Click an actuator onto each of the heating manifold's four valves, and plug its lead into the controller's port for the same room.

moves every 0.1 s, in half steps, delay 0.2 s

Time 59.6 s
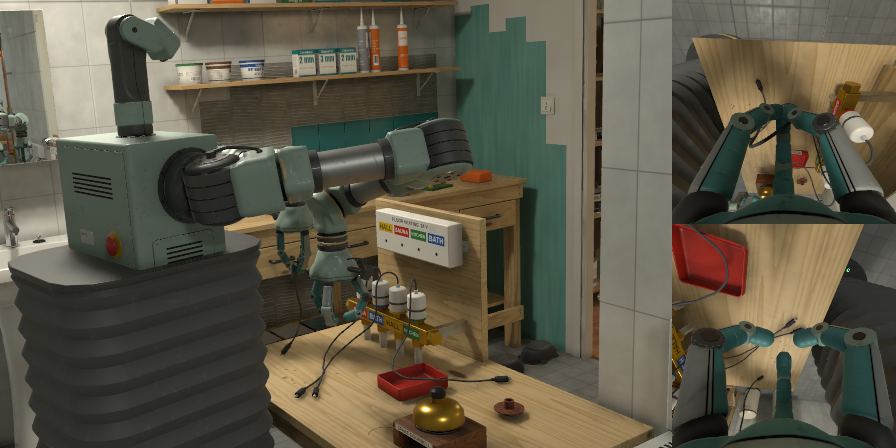C512 R493626611500600499404500473024t500479632i517510631m483510631e542537567 L473618690500600500543501590000t500505647i506496647m494496647e408552719

R463578505500476500500 L513546511
R482560500500484500500 L510532505t500490494i487508492
R494534499 L506516502t500499497i496504495m504503495
Lt500515500i511495499m489494499
Lt500524500i521488500m479488500
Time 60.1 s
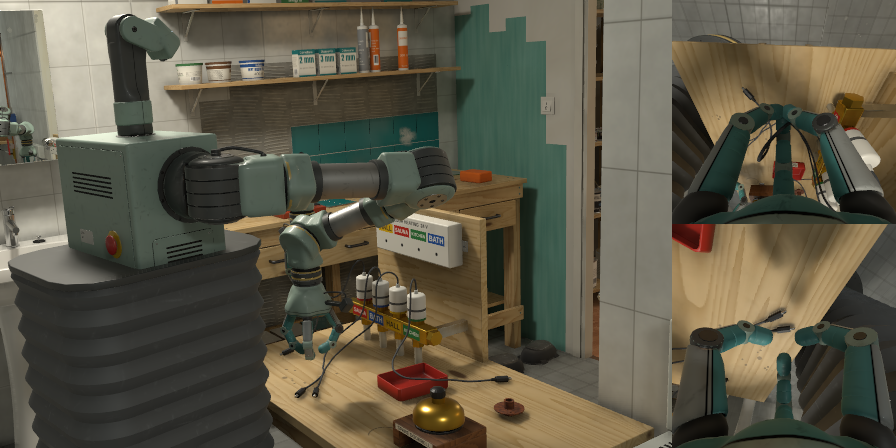C512 R482641614500600500411500454028t500478633i519511632m481511633e537551586 L476629694500600500542501591000t500505647i506496647m494496647e410560717

Lt500524500i521488501m479488501
hold
hold
hold
hold
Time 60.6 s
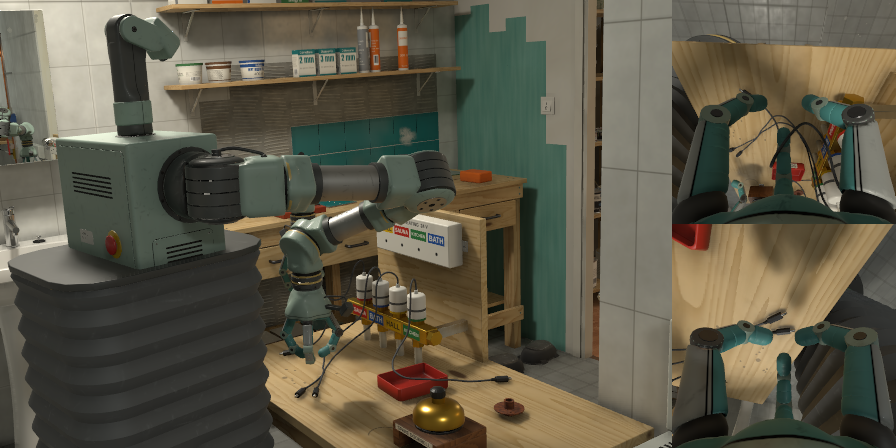C512 R482644614500600500412500453028t500478633i519511632m481511633e537553586 L477630694500600500542500591048t500532646i527484647m473484646e411561717

hold
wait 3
R500498496
hold
hold
R498498498
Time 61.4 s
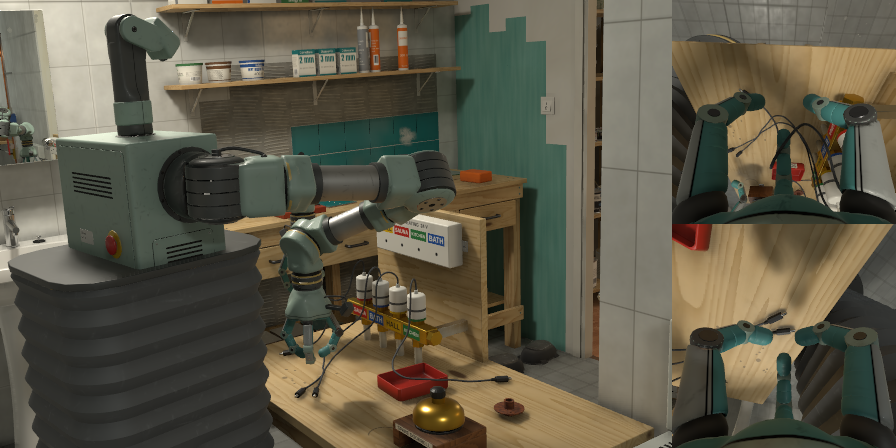C512 R482644613500600500411500453028t500478633i519511632m481511633e537553586 L477630694500600500542500591050t500533646i529484647m471483646e411561717

hold
hold
Lt500509500i508495500m492496500
L496498500t500517500i515491500m485492500
Lt500521500i519489500m481489500
Lt500515500
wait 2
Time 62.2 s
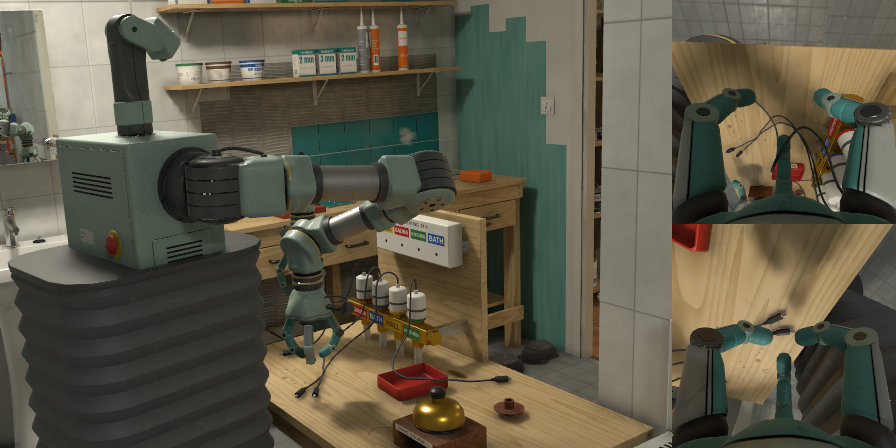C512 R482644613500600500412500453028t500478633i519511632m481511633e537553585 L476630694500600500542500591081t500549646i542476647m459476647e410561717

hold
hold
hold
L498496500
L496496502
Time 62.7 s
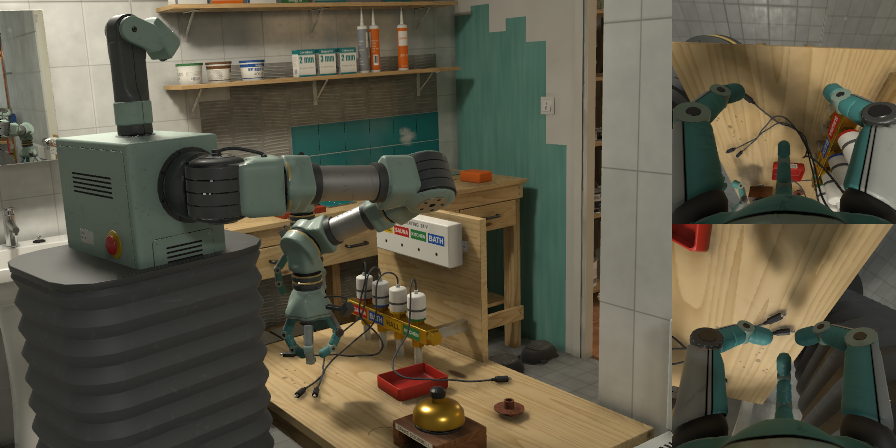C512 R482644613500600500412500453028t500478633i519511632m481511633e537553585 L476630694500600500542500591097t500557646i549472647m451472646e410561717

L494494503
L494496503
L494496503
L494496503
L492494505
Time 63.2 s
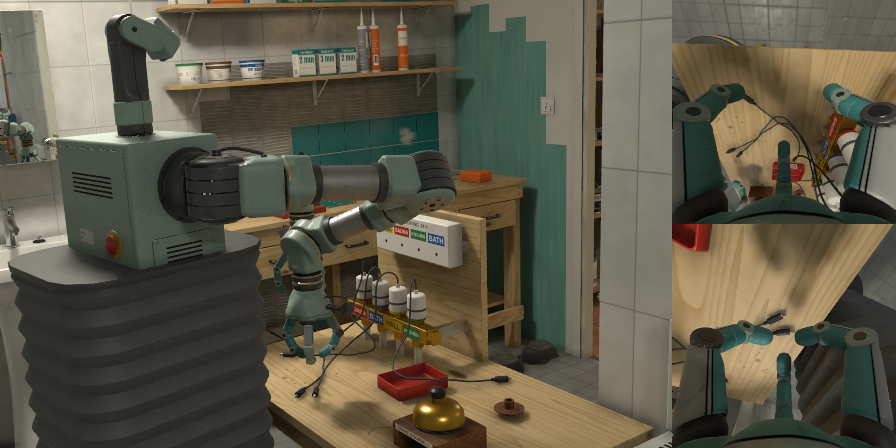C512 R482644613500600500412500453028t500478633i519511632m481511633e537553585 L476629695500600500542500591097t500557646i549472647m451472646e410560717

L491494507
L489494507
L489494509
L487494509
L489488507
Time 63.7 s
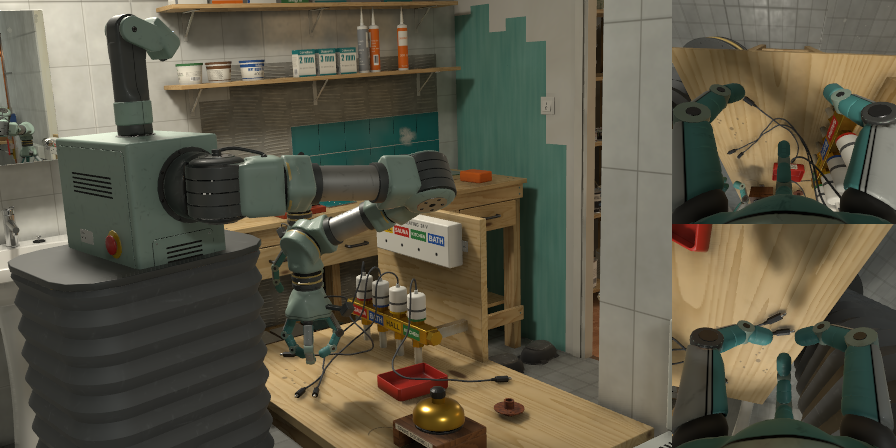C512 R482644613500600500412500453028t500478633i519511632m481511633e537553585 L475629696500600500543500591097t500557646i549472647m451472646e408560718

L492478503
L494460501
L494440499
L492422499
L492412499
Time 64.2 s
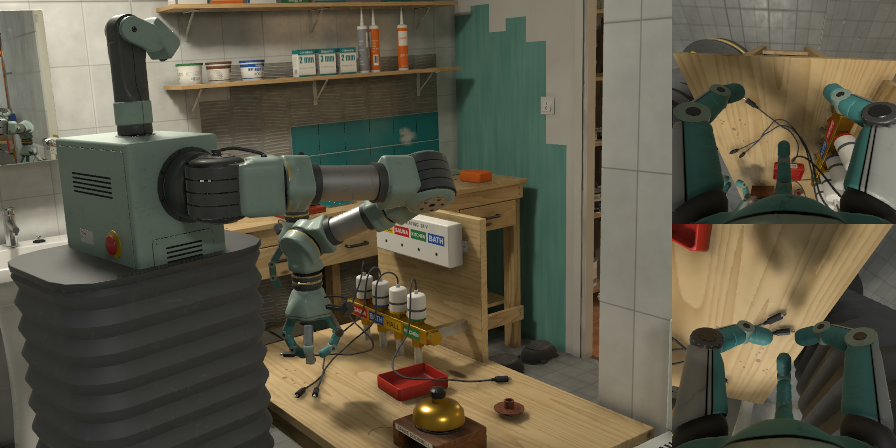C512 R482644613500600500412500453028t500478633i519511632m481511633e537553585 L473626698500600500543500591097t500557646i549472647m451472646e406558719

L490412499
L492418499
L492432499
L494446498
L496464498
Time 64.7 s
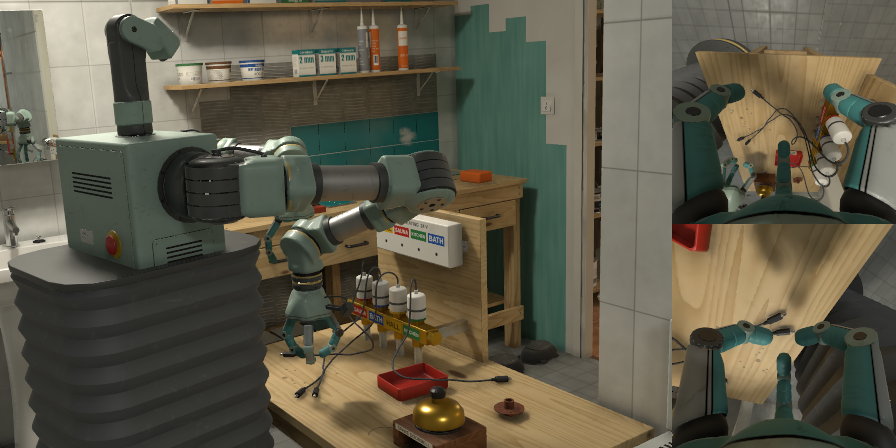C512 R482644613500600500412500453028t500478633i519511632m481511633e537553585 L471610698500600500542500591097t500557646i549472647m451472646e404548720

hold
hold
hold
hold
R498520502500504500500 Lt500490500i493504500m507504500
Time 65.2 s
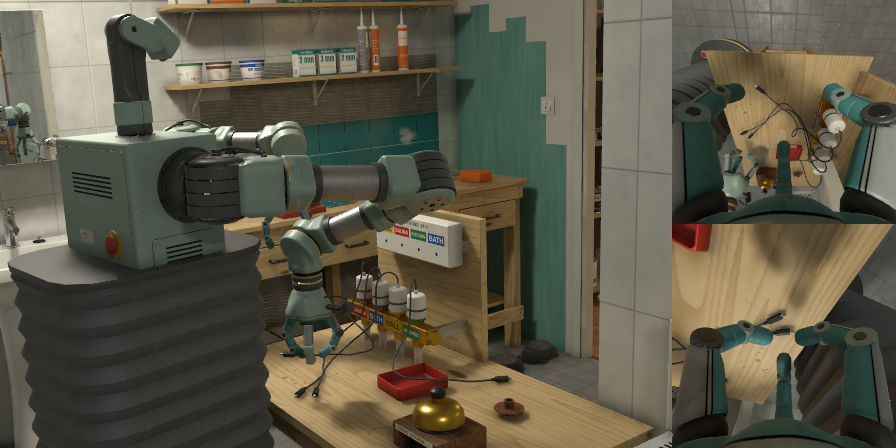C512 R482644613500600500412500453028t500478633i519511632m481511633e537553585 L471602698500600500542500591097t500557646i549472647m451472646e404543720

R500544504500510500500 Lt500487500i490506500m511506500
R499576506500516500500 Lt500488500i490506500m510506500
R501590506502518500500e491576493 Lt500489500i490506500m510506500
R500588502502514500500e488568497 Lt500489500i490506500m510506500
R498572500 Lt500488500i489506500m510506500
R498550498500502500500 Lt500488500i489506500m510506500
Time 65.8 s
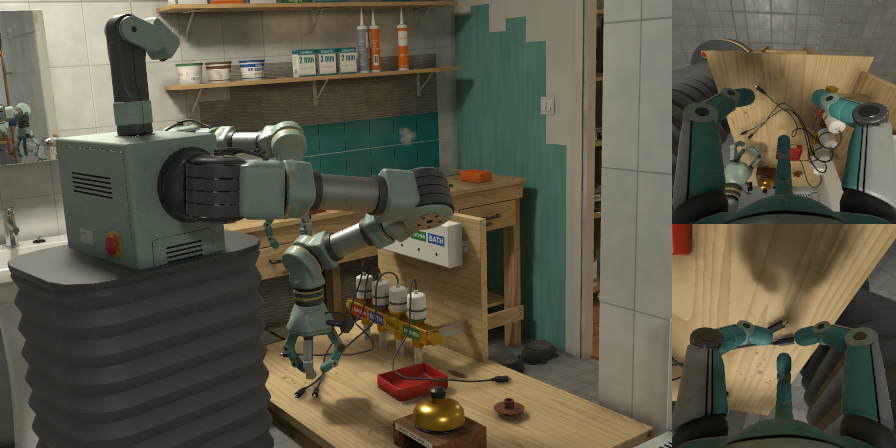C512 R482654614500600500408500460028t500478633i519511632m481511633e536562585 L471603698500600500542500591070t500542647i538478647m462478647e404543720

R498532498t500505500i497498500m504498500 L498492498t500488500i489506500m510506500
R498516498t500506500i496498500m504498500 L498468498502504498500t500493500i490506500m510506500
Rt500505500i496498500m502499502 L496440500504514496500t500495500i495503500m505503500
Rt500504500i496498500m501500503 L477426506513540485500t500497500i496503500m505503500
Rt500504500i496497500m501500503 L457432514522568474500t500496499i496503498m504502498
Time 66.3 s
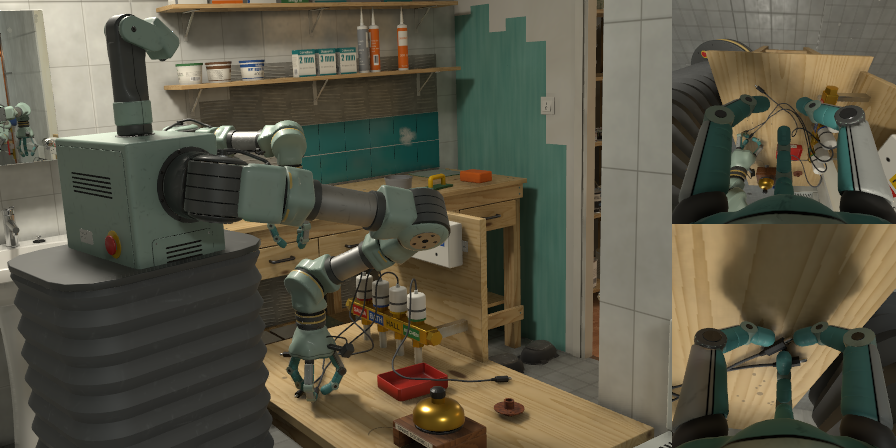C512 R482664615499600501407500463020t500481633i517510633m486508630e534569584 L471602698500600500543500590034t500524647i522487647m477487647e404542720

Rt500504500i496497500m498501503 L434466521527590464500t500499500i498501500m502501500
Rt500501499i499499499m499501502 L424502526529598462500
Rt500503497i497498497m501499500 L420530525531600463500
Rt500505495i495497495m504498498 L424542526531600463500
R502504494 L430544524531600463500
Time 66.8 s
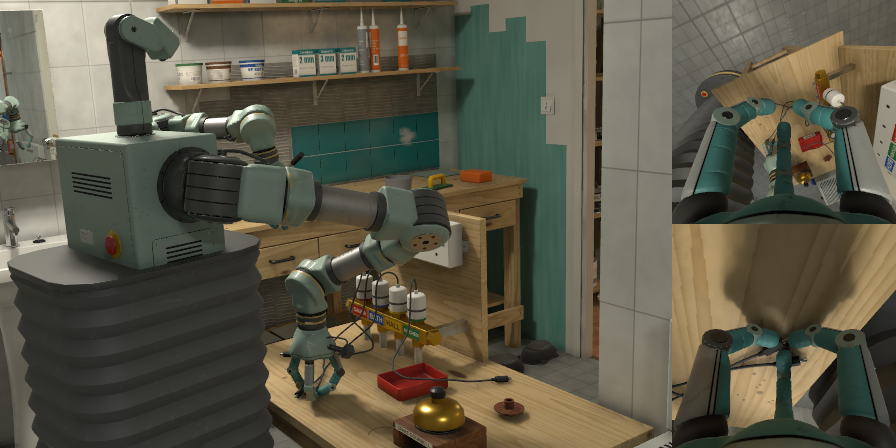C512 R482664615498600502407499463014t500485634i512507633m487507630e535570584 L463591702521597510576478560025t500521646i518490647m482490646e386537723

R502496494i496498498 L438544525529600462500
R501484494i498499499 L458540527529598462500
R501470494t500506497i498499500m504496500 L482534527529596462500
R500442496498496498500m504494498 L514518521529592462500
R502418498500492498500e509436509 L541502515529590462500
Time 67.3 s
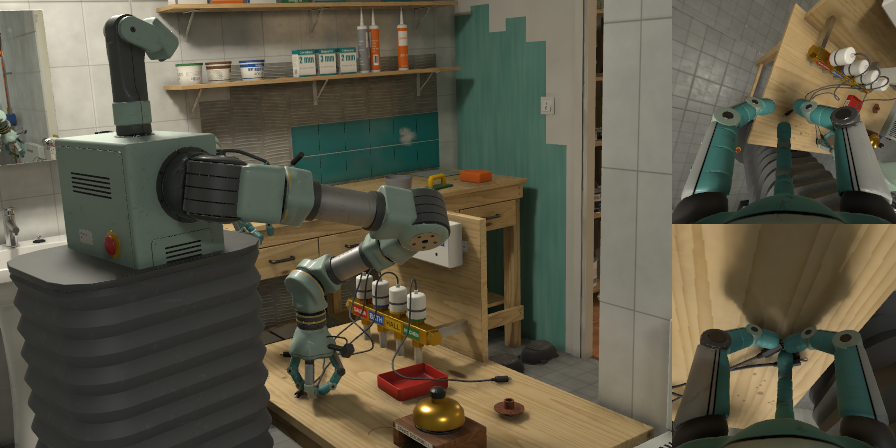C512 R482663615499600500407499463010t500486632i508504629m488509630e535569584 L449601708552585503585449490026t500521647i518490647m482490647e350548720

R506392502500478498500i498499500m506493496e513404511 L560488507525582460500
R510370505500460498500e509376513 L570482502518570457500
R517354509500442498500e506348504 L573478496500534450500
R523348514498430496500t500506496m503492496e498334498 L573476492475492444500
R527360514498428496500e493342483 L565476489457462444500
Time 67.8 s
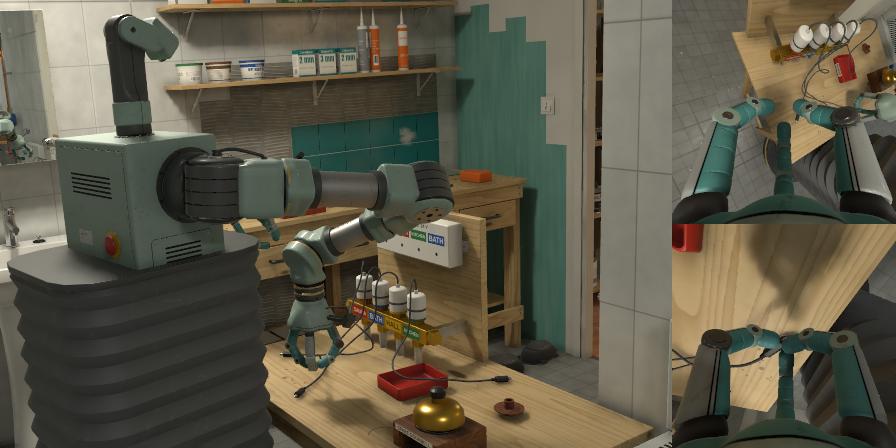C512 R483647615501600500411501454007t500486633i505503629m490509631e537555586 L457602710568570479545437437026t500521647i518490647m482490647e347552719

R527378516498434496500e486366479 L557478489450452450500
R527396516498440496500e486388473 L553480488454454456500
R530402521498440496500e480398472 L559478487456458456500
R539402531498432496500e476402470 L567476486456456454500e565506518
R548400546498424496500i500501500m502491496e472408472 L573474486454454454500e577526515
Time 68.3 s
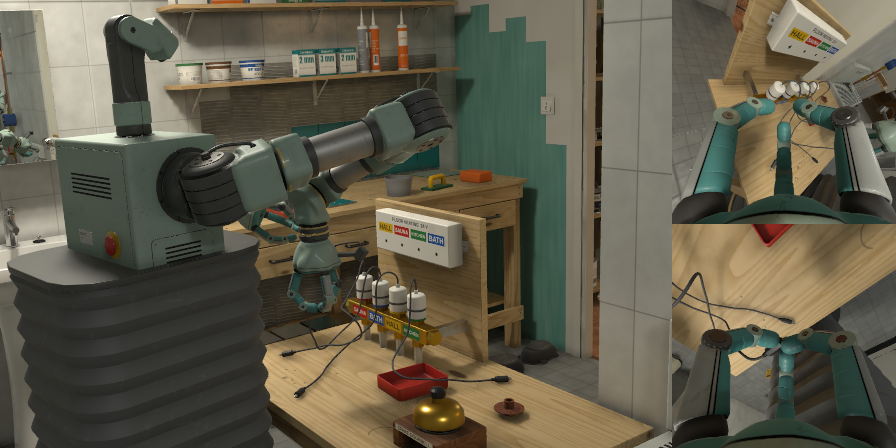C512 R487621619503600501440502420006t500486634i505503629m491509631e535524583 L470597710590538479527413458025t500521647i518490647m482490647e349561718

R561404565496416496500 L565478489459458460500
R571412584494412496500 L555480487466466469500
R582432601494410496500 L545478472480476480500
R587448612495410494500 L541474447487484489500
R588462618495412494500 L545466414491488491500
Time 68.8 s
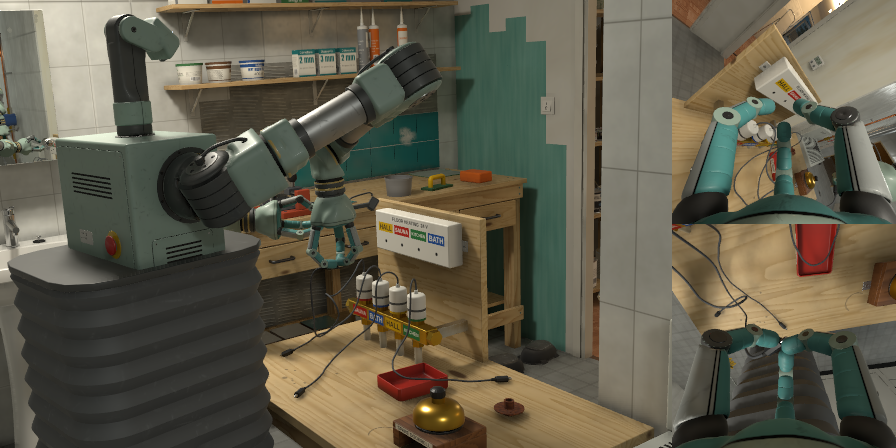C512 R499599630506600501494501400007t500485634i505503628m490509631e530506578 L486592708600504504504400496025t500521647i518490647m482490647e362566721

R588470618495418494500 L556460386491488491500
R583474609496430496500m501491497 L563456369489486491500e638544486
R576478597498442496500 L564456365487486491500e651554471
R558482573498458496500 L564460365487486491500
R542486552500472496500 L559470371489488491500
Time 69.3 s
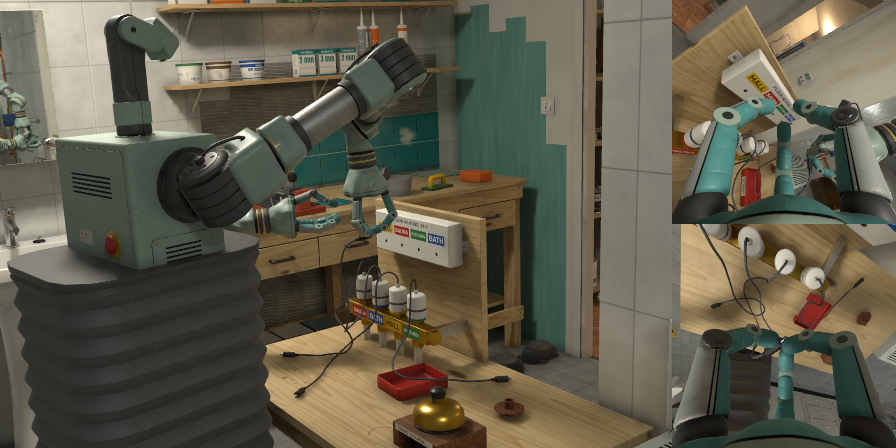C512 R517591655509600501551496414007t500485634i505503628m490508630e525505589 L496585691599496514496400505025t500521647i518490647m482490647e380573720

R522492526500484498500 L549494390
R509494511 L539518415
L531534444
L525536464e535526471
L522526482
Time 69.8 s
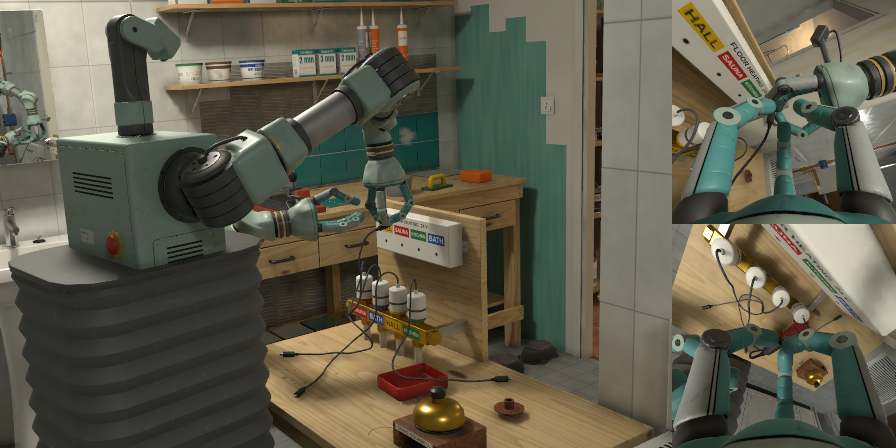C512 R526589666510599502568495427007t500485634i505504628m490508631e522508597 L508582667597493522490401512025t500521647i518490647m482490647e408587709

L519516494
L512506497
hold
hold
hold
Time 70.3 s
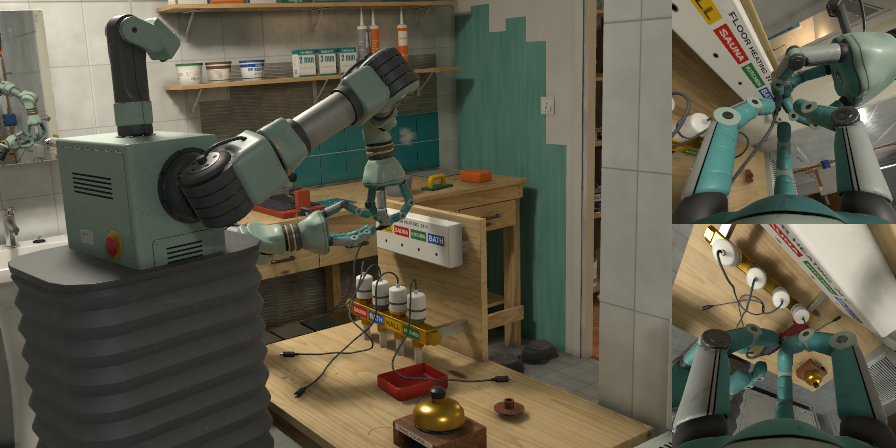C512 R526588666510599502568495427007t500485634i505504628m490508631e522508597 L513587663597493522490401512025t500521647i518490647m482490647e413591705

hold
hold
L498496500
hold
L498496500
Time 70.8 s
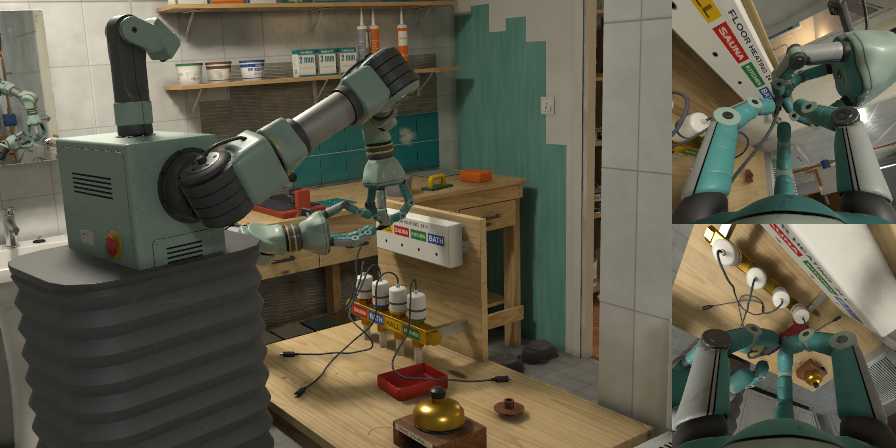C512 R526588666510599502568495427007t500485634i505504628m490508631e522508597 L513587662597493522490401512025t500521647i518490647m482490647e413591705

hold
hold
hold
Ri500499500m501492498
hold
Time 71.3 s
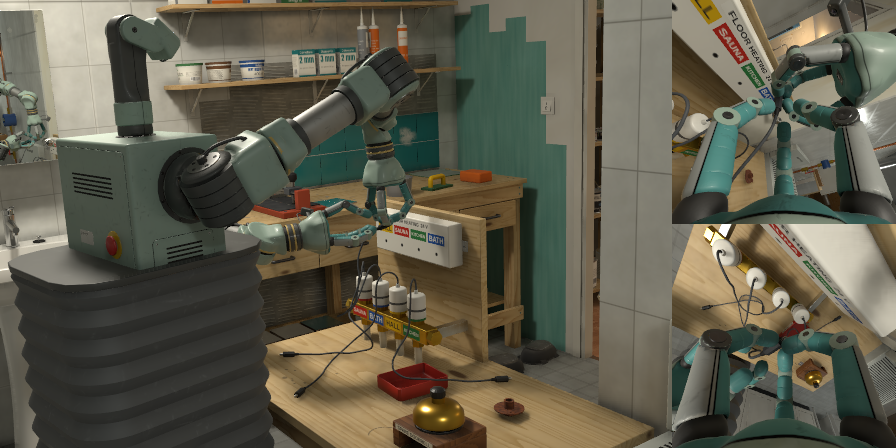C512 R526588666510599502568495427007t500485634i505504628m490508631e522508597 L513587663597493522490401512025t500521647i518490647m482490647e413591705

hold
hold
hold
hold
hold
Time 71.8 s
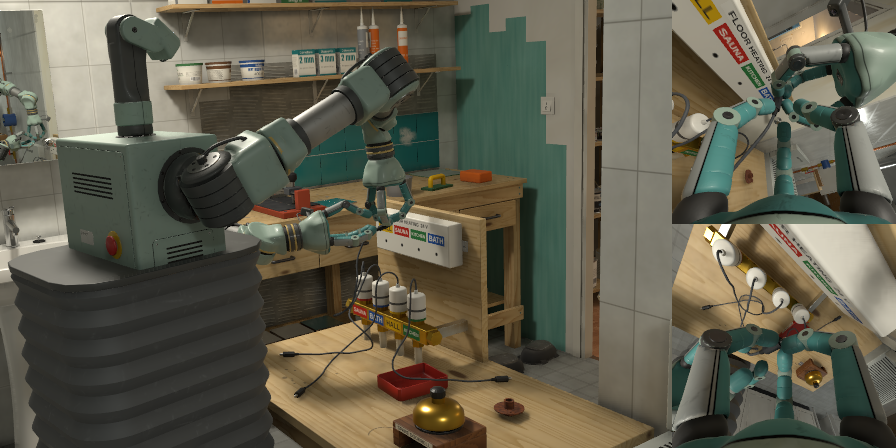C512 R526588666510599502568495427007t500485634i505503628m489508632e522508597 L513587663597493522490401512025t500521647i518490647m482490647e413591705

R498500498499500508500 L504504496500486498500
R500502498497500516500 L510510495498472498500
R502504498494502524500 L513516491498466498500
R504506496494500528500 L513514491498468498500
R502504498496500526500 L509508493500478498500
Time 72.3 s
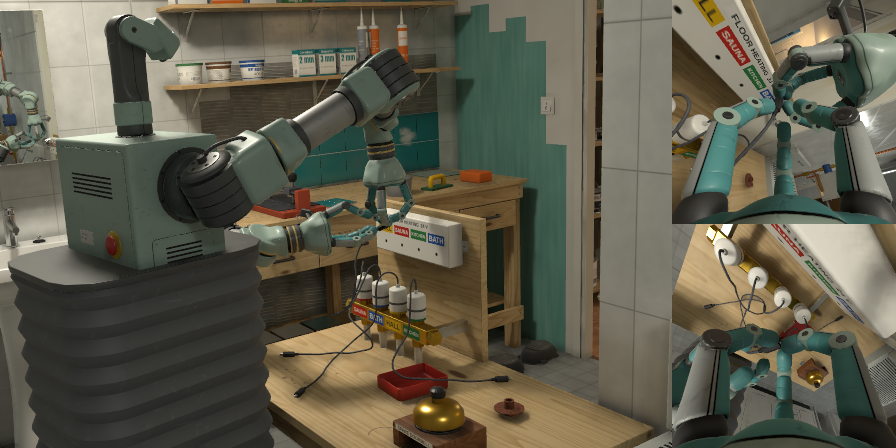C512 R526589666507600502568497427007t500485634i505503628m488507632e523509597 L514588663596492528489401511025t500521647i518490647m482490647e415594702

R500504498496500522500 L502502496
hold
hold
R496498500500500502500m503493495
hold
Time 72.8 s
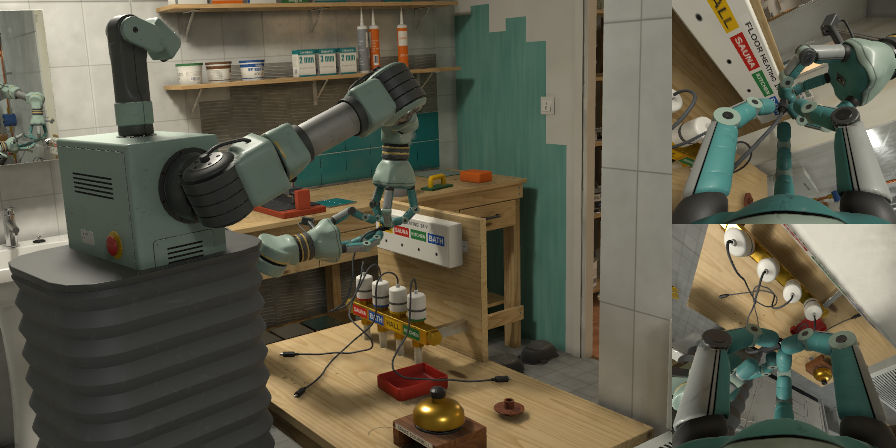C512 R527590666490599498568505426007t500485634i505503628m488507632e525515598 L516590662590491542486401510025t500521647i518490647m482490647e419602692

hold
hold
L506496502t500498500i497502500m502501500
L512496505t500497499i495503498m504502498
L512496505t500490496i487507493m512507494
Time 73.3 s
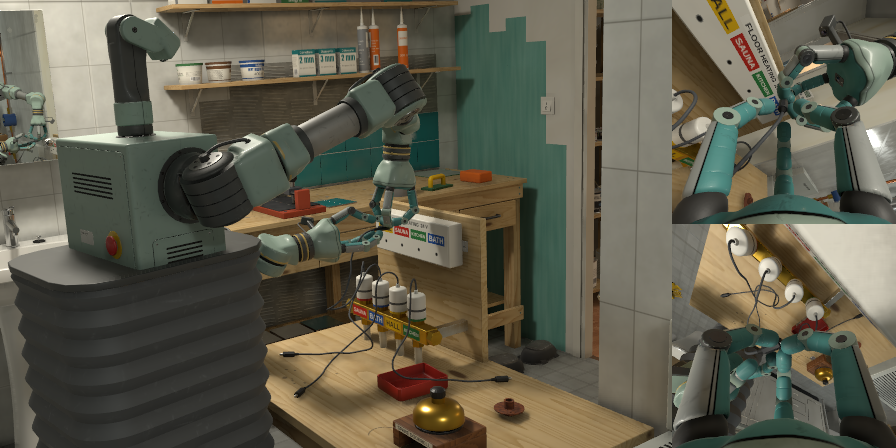C512 R526590666489599498568506427008t500485634i505503628m488507631e525515598 L516590662590491542486402510025t500521647i518490647m482490647e419602692

Lt500496500i496503500m504502500
hold
Lt500500502i506497503m497498503
Lt500497501m496498501
Lt500496500
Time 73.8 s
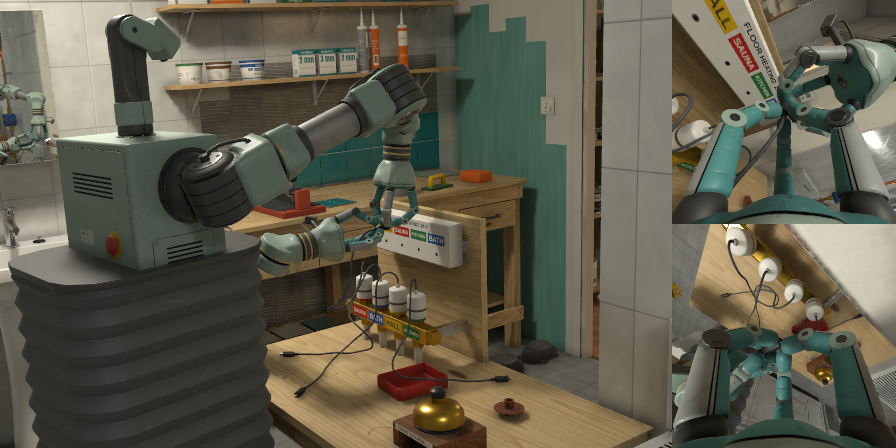C512 R526590666489599498568506427007t500485634i505503628m488507630e525515598 L518590663590491542486402510011t500515646i511494646m488493645e420601692

Lt500495500m498499500
Lt500495500
Lt500497498i494503497m505503498
Ri501501501 Lt500496497i492504496m507504497
Rt500504498i499499500m505501500 Lt500496497i491505496m509505496
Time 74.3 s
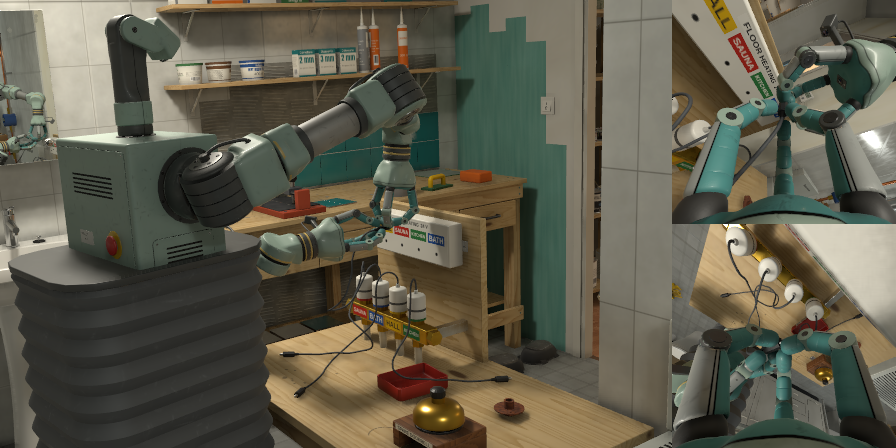C512 R526590666489599498568506427007t500485634i505502628m488507630e525515598 L518590663590491542486402510014t500510647i515492647m485491646e420601692

Rt500501502i501500504m500505505 Lt500500502i501499502m500500502
Rt500502502i500499504m501503505 Lt500500502i501499503m499500503
Rt500503501i499499502m502501503 Lt500498501i500500502m500500502
Rt500505500i498498501m504498501 Li497502501m503502501
Rm505498500 Lt500498500i496502500m504503500
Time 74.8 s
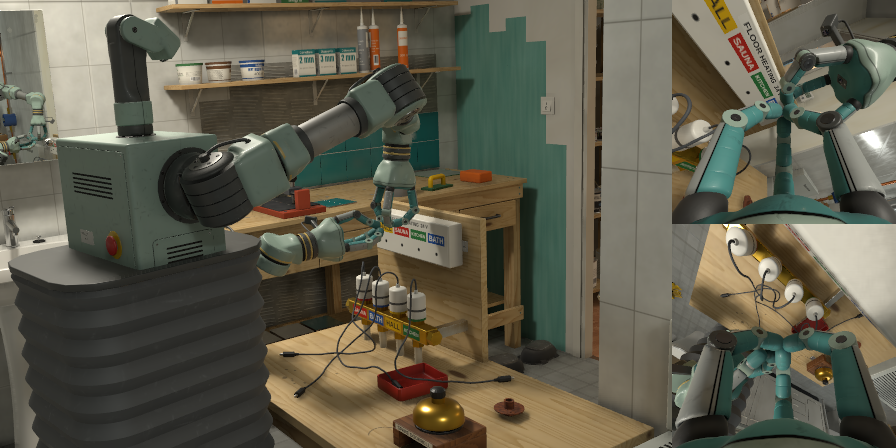C512 R526590666489599498568506426002t500491632i506504631m491504631e525515598 L518590663591491542486402510004t500507646i510494645m490494645e420601692

Rt500502499i498499499m502499499 Li495503500m505503500
Rt500504497i495497497m504498497 Lt500499500i496503499m504503499
Lt500495498i494504497m506504497
Lm506504496
R500496482t500501497i498498497m502499497 L488496495t500497498i497502497m504502497
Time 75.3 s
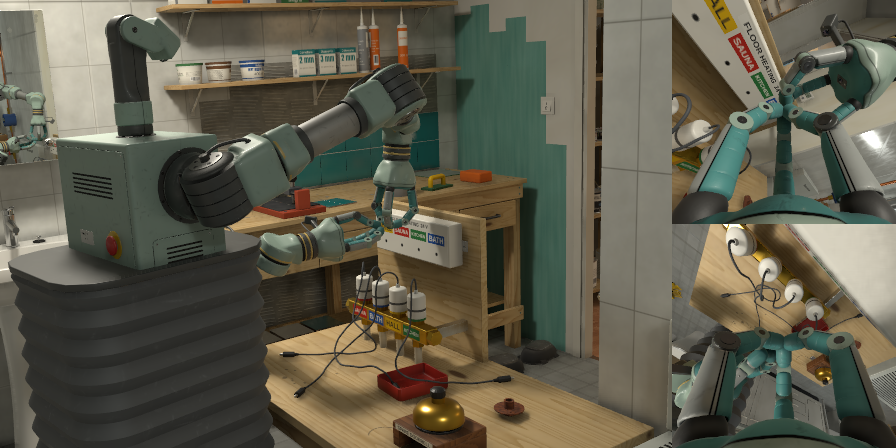C512 R526590666489599498568506426000t500493634i506504634m492504634e525515598 L518590663591491542486402510000t500506647i507496648m492496648e420601692

R501494460t500493499i506503499m495503499 L475496490t500506499i503498498m497498498
R496496431500518498500t500485499i514507499m488507499 L451494492t500513499i509495499m491495499
R484502410499542494500t500485500i515508500m488508500 L428490502502502500500t500513500i510494500m490494500
R470508407499568492500 L423486532504506502500
R461512418497586490500 L434484571505512506500
R455516436497598488500m498501500 L447484602507518509500e400400614
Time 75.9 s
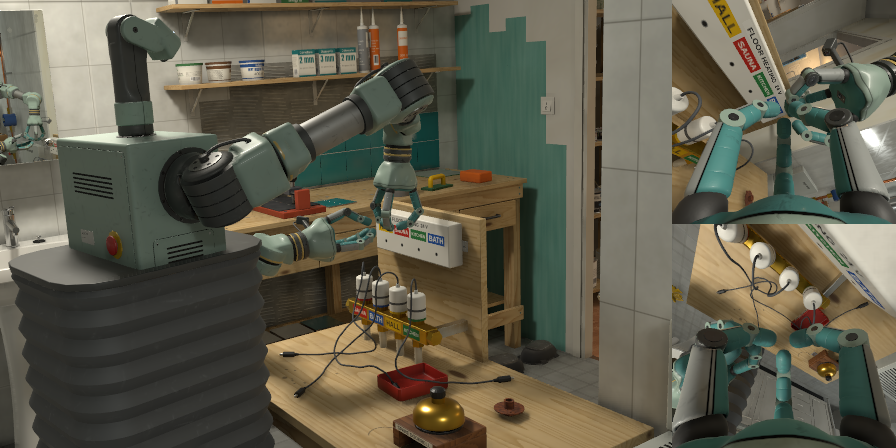C512 R526590657490599499561505421023t500479633i516509632m483509632e529513589 L511590662591491541486401510017t500517646i514492646m486492646e416603693

R454520448497604488500 L456484619509522511500t500501500
R456522456497606490500 L458484621511524511500
R459526458497606494500 L460482619511524511500
R463528461498604496500e502500496 L461482609511524511500
R467534463498604498500e504508500 L464484597509520511500
